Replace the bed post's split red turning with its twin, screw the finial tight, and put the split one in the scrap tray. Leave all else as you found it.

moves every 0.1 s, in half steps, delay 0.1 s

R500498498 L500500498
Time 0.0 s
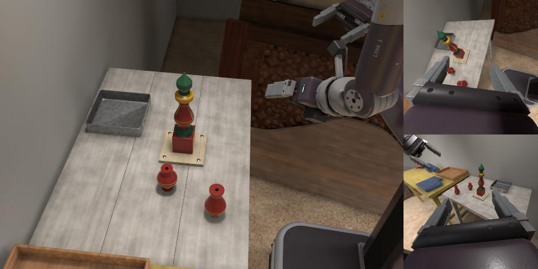C544 R593643502418521446444491582094e645565554 L553637420467563570590542505094e577531380

B504500500
B516500500
B531500500
B545500500
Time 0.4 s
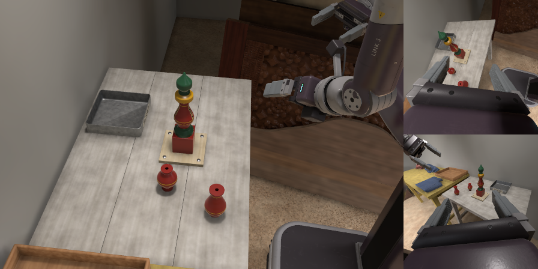C544 R591642503418520446444491582094e643565555 L550636420466563570590543505094e575531380

B554500500
B560500500
B560500500
B555500500
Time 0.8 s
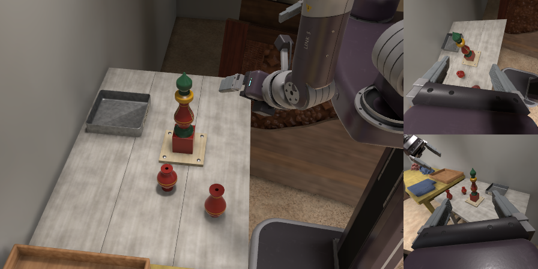C544 R566643507418521446444491582094e621565558 L525637425467563570591542505094e554531384

B546500500
B533500500
B518500500
L508496497
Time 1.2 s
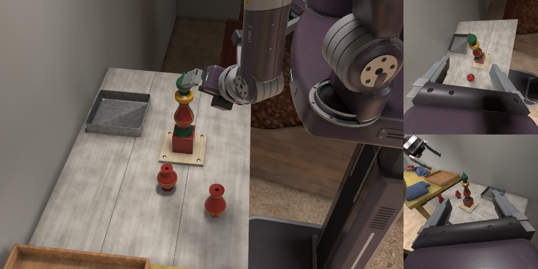C544 R548643510418521446444491582094e603565561 L508637428467564570591542505094e535531387

hold
hold
hold
hold
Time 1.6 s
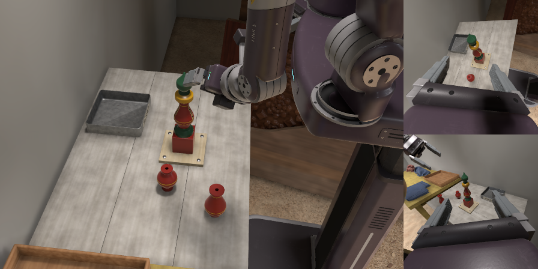C544 R550643509418520446444491582094e602565562 L510636427466563570590543505094e534531387

hold
hold
hold
hold
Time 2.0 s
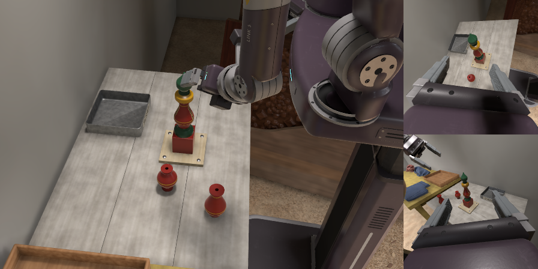C544 R548643510418521446444491582094e601565562 L508637427467563570591542505094e533531387

Le494500499
hold
hold
L498502500498500500500
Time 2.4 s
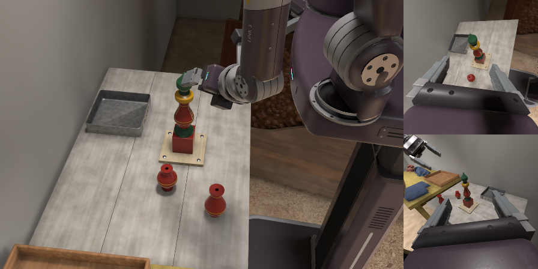C544 R549643510418521446444491582094e601565562 L509637427467563570591542505094e533531387

R496500500504504496500 L495504508488502501500
R490504501511508491500 L492508517476502504500
R484508504520512484500 L487512531463502505500
R479512506530512477500e469446465 L482516540455500504500e506468587
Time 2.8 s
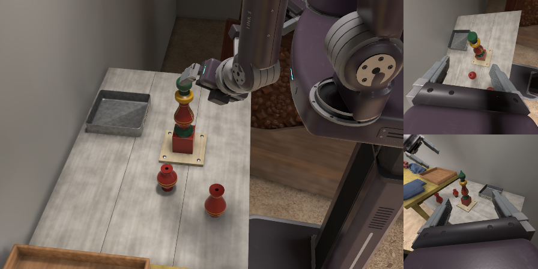C544 R547644510417527450446489584094e601564561 L507638430466571562590544499094e535529392

R473518505545504468500e427418449 L480514544456492500500e504474587
R464522503556490459500 L478516542462484494500
R462522500562476456500 L478514544473474487500
R466520503562468460500 L484514545480470482500
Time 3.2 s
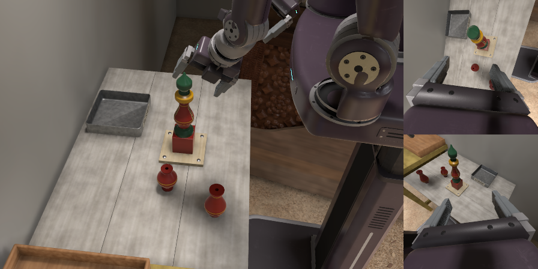C544 R541648511428560464441475577094e586549552 L503642439465586536591540493094e538525409

R470516503555466467500 L487512547482478478500
R471512505547470472500 L489510547482490476500
R471510507544474476500 L487512549480500476500
R465512509544474476500 L486518559473516471500
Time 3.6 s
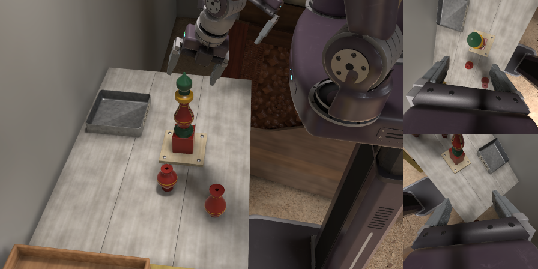C544 R534652512452585479419467548094e561534532 L500644450475595519597525500094e538526419

R459512510545478474500 L486520567471530467500
R455512510539486476500 L487514557475530471500
R455510508528496479500 L492508537482520480500
R457508506518508480500 L498504516491510491500
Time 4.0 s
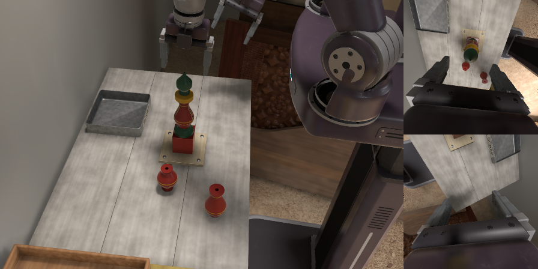C544 R525655515470595500408471527094e551530512 L496648462498600502598503480094e530534431

R458508502510514481500 L502500502
R456508498502508482500
R458508496495504485500 L502498496
R470504499493516493500
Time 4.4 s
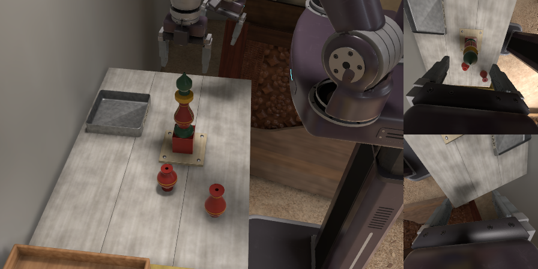C544 R517657515482598507407481531094e545533504 L496648464500600500597500478094e528537434

R482502498490530501500e496510504 Le500498500
R490500497487536505500
R490500497487540505500
R486500497481554506500
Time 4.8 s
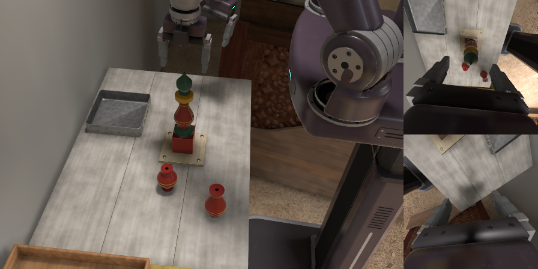C544 R511658515485599502415486550094e543535505 L496648464500600500597500478094e528537434

R480502496475568510500
R476502496472574515500
R476500498472570517500
R480498496476558516500
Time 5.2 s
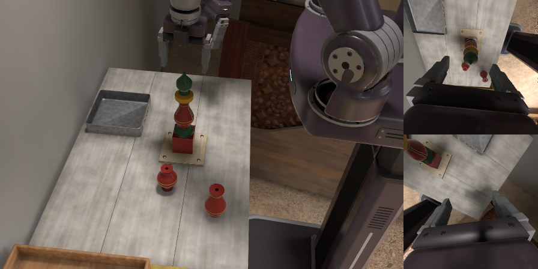C544 R507659514476597493449493586094e548539505 L496648464500600500598500478094e528537434

R486498497483540512500
R494498497493520507500
R498498500498506504500
hold
